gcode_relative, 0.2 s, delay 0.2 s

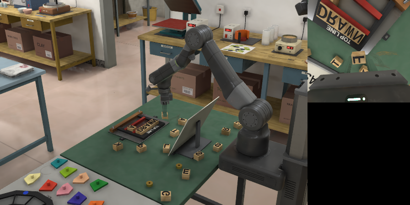R 607 -73 84, -5 5 -100, 63 -78 -7, 41. Base. Camera -433 1418 1024, 54 -72 -43, -81 -59 -2

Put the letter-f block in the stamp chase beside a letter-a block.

G91 G1 X34.1 Y43.4 Z-0.2 A0.1 B0.6 C16.3 S29.8
